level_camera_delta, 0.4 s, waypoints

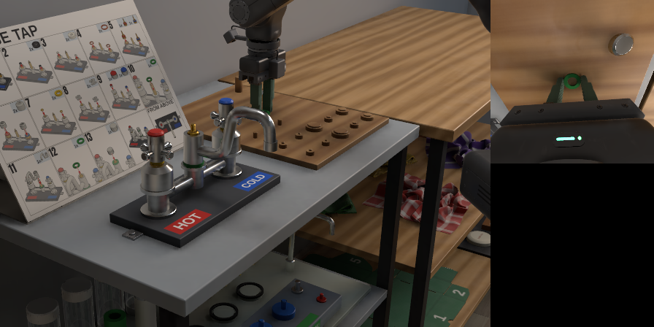R 42 522 1494, 0 100 0, 56 0 83, 33. Base. Camera 546, 1 40 92, 100 -1 0

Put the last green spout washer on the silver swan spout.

R497471488500500500494
